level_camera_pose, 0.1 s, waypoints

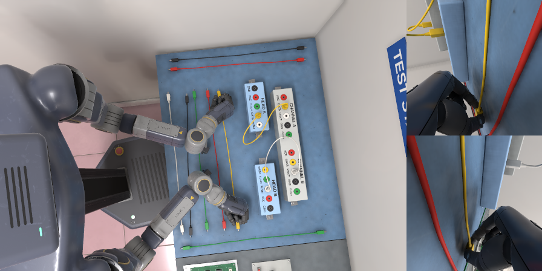R 123 1180 -182, 11 57 -81, 99 0 14, 1, tips 15 35 124, 16 58 126, 7 43 73, -10 40 65, -21 39 59. L 62 1180 272, -12 57 81, -99 0 -15, 2, tips 15 -33 124, 16 -58 126, 6 -43 74, -10 -40 66, -21 -40 59. Base. Camera 2012, 0 99 11, 100 0 0
R531795204511557419599500514001t500500500i500500500m500500500r500500500l500500500 L515795318488557581401500485002t500500500i500500500m500500500r500500500l500500500 B500500500

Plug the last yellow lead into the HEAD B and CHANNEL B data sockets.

R531795204511557419599501514000t501511496i502488496m500500496r500500496l501500496 L515795318488557581401500485001t501493497i501509496m500500497r500500497l500500497
